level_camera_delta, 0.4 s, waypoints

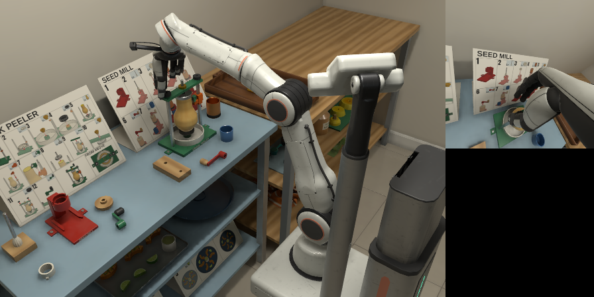R -239 739 1364, -13 99 -2, -16 0 99, 44, tips 24 31 177, 33 95 178, 9 96 179, -14 57 94, -30 55 84. Base. Camera 985, -2 59 80, 100 4 0

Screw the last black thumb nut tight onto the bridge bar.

R500500506501500500478t497513498m500499500r500500500l500500499 B500500500
